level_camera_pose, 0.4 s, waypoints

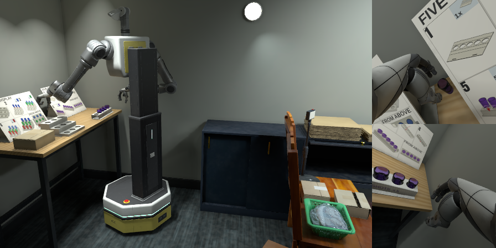R -581 555 2659, -17 98 13, -78 -21 58, 53, tips 13 16 134, 26 85 135, 7 85 135, -11 44 71. L -1151 546 2307, -18 98 1, 98 19 -10, 56, tips 13 -16 134, 25 -87 135, 7 -88 135, -11 -44 71. Base. Camera 665, 0 28 96, 100 -1 0
R355639915483598513422479558053t500500500i500500500m500500500r500500500 L212637827482598501598519490056t500500500i500500500m500500500r500500500 B500500500

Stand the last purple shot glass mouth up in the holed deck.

R355639915483598512422479558053t500501499 L205650828481598501598519490053i500503500m500503500r500501500
